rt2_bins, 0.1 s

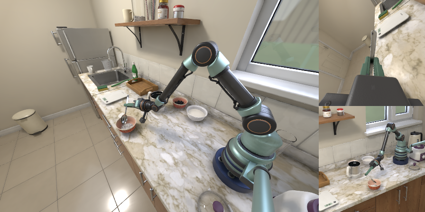R 590 209 138, 89 32 -33, 0 -72 -69, 8. Camera 47 403 523, 62 -52 -58, -65 -76 0

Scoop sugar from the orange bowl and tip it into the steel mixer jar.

0 131 127 124 126 120 129 255
